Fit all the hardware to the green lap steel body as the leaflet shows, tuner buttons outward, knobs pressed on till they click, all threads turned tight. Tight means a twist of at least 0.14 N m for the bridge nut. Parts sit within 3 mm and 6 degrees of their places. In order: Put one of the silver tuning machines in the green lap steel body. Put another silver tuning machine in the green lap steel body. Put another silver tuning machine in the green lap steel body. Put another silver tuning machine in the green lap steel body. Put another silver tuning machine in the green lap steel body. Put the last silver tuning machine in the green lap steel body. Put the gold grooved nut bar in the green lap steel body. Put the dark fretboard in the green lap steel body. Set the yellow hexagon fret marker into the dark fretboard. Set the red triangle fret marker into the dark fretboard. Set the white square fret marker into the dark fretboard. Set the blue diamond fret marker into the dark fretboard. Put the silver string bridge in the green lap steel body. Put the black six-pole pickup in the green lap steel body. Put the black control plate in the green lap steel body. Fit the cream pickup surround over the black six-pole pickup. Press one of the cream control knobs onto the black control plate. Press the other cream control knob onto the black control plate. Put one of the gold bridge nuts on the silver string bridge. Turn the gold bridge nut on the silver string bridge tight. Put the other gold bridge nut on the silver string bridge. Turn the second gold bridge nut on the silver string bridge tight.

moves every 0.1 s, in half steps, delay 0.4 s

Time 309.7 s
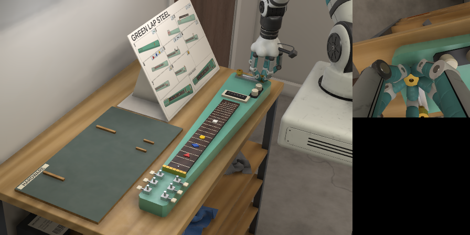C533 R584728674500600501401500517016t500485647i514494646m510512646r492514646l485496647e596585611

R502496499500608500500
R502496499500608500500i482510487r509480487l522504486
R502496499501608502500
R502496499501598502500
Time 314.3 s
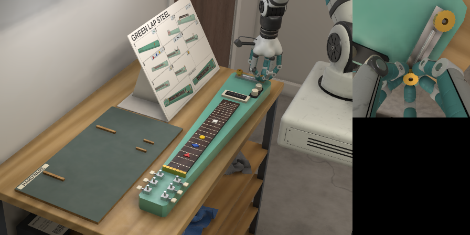C533 R584728674500600501576500565025t500480646i517493646m512517646r486515647l485488644e596585611

R501498497500400500500
R501498497500402500500
R501498497500420500500
R501498497500458500500
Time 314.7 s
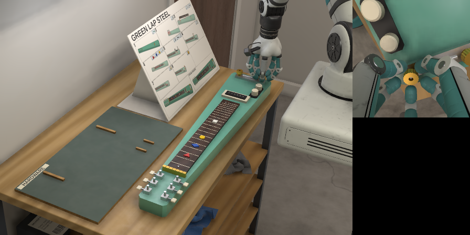C533 R584728674500600500513500599029t500477647i521493647m513517646r487518647l478493646e596585611

Rt500501500l501500500
hold
hold
R501498497500504500500t500503500i496501500m498498500r502498500l502501500
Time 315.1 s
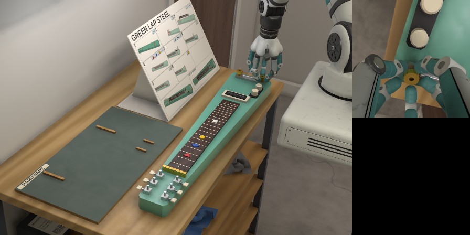C533 R584728674500600500452500588029t500477647i520493647m513517646r487518647l478493646e596585611

R501498497500510500500t500505500i494502500m497497500r503496500l504501500
R501496497500520500500t500505500m497496500r503496500l504501500
R501496497500528500500t500505500i494502499m497496500r503496500l504501500
R501498497502534499500t500499500i499501499m497496500r504496500l504502500
R499498498502538499500t500499499m500500499r501499499l505502500
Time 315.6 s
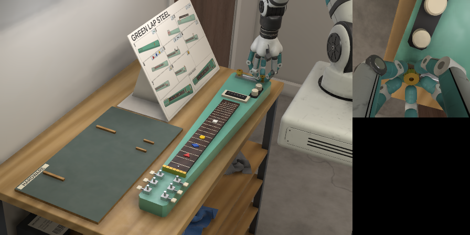C533 R584728674500600500451500587027t500479647i520493647m513517646r487517647l479493646e596585611

R501498497500540500500m500500499l503501500
R501498497500540500500t500508497i490504495m494493496r505492495l507502496
R501498497501540502500t500512495i484506492m491488493r509487492l513503492
R501498497501540502500t500512495i482507490m489486491r510486491l515503490
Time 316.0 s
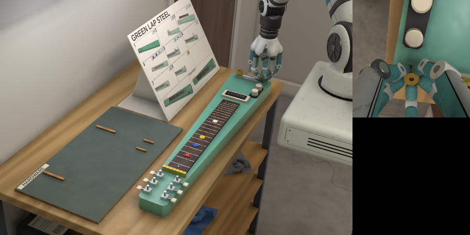C533 R584728674500600500466500594019t500483647i516494648m510514647r490514647l483494647e596585611

R501498497500542500500t500512494i482508489m488487490r510485490l517502490
R499498498500538500500t500513493i481509488m486486489r510483489l518501489
R499496498500524500500t500514492i479511486m483486487r509481488l520500488
Rt500515491m481486486r509480487l521499488
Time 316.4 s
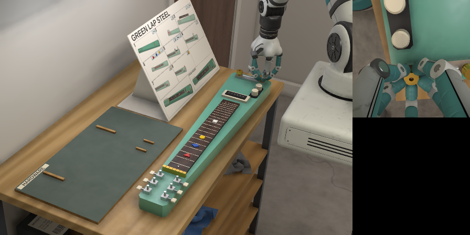C533 R584728674500600500498500600016t500484646i515493647m511512647r491513646l484497647e596585611

Ri479512486r508480487l521498488
Ri479513486m480487486r508479487l521497488
Rt500512494i484509490m485490491r507485491l516498492
Rt500504498i494504497m495496497r502494497l506500497
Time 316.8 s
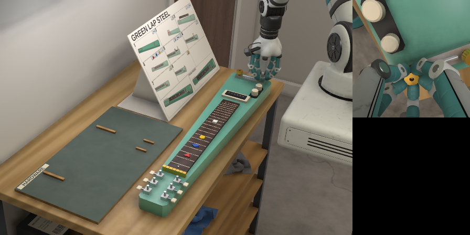C533 R584728674500600500523500597016t500484646i514492647m513510646r494514646l485499646e596585611

R499494498t500499500i501500500m501500500r500501500l500501500
Rm500501500l499500500
R501494497t500500499r500500499
R501492497t500500499i501500499m500501499r499500499l500499499
Rt500498499i503499499m501502499r498502499l498499499
Rt500496500i504499500m502504500r497503500l497498499
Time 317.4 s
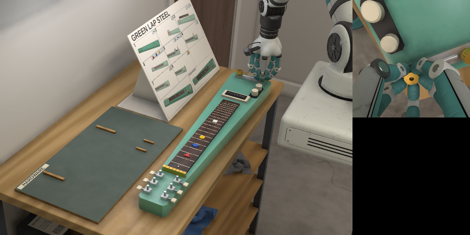C533 R584728674500600500524500597019t500482647i515491648m514511647r493515647l483499647e596585611

Rt500497500i503499500m502503500r498502500l497499500
Ri503501500m500503500r497501500l499498500
Rm498502500r497500500l500497500
R501496497t500498501i503501500m499504501r497501501l498496501
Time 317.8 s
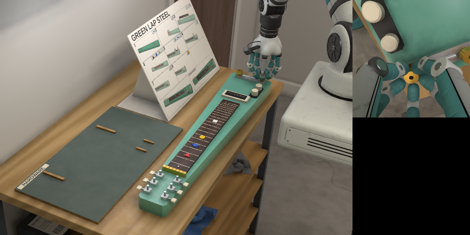C533 R584727674500600500524500597022t500481646i517491647m514512646r492517646l481498646e596585611

R501486497t500495501i505500500m501506501r495504501l495496501
R501474497t500491500i508499500m504508500r494507500l492496500
R501460497t500490500i510497500m506509500r493508500l490496500
R500448496t500489500i511497500m506509500r493509500l489496500
R502426495t500489500i511496500m507510500r493509500l488496500
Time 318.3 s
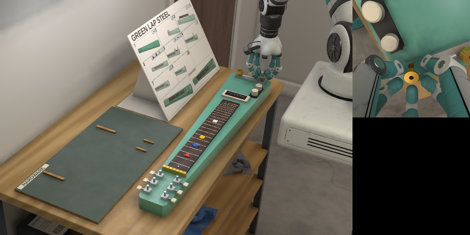C533 R584727674500600500524500597028t500478646i521492647m514517646r488518646l480495646e596585611

R502406490t500490500i510497500m506508500r494508500l490497500
R504388483m504506500
R506382467r498503500
R510398442
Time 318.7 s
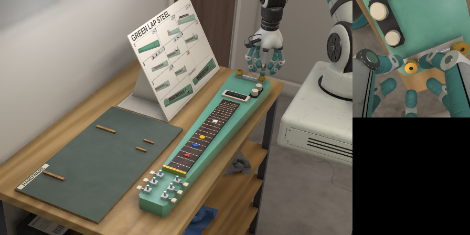C533 R584719674500600500524500597050t500467647i531490647m519526647r481526646l469490646e596580607

R516424420
R518458412
R515484420
R511498443
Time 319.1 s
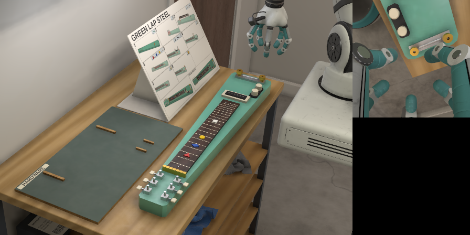C533 R585697670500600501524499597069t500457647i540487647m525534647r475534646l460487646e599567595

R508500466
R505502485
R502500495
hold
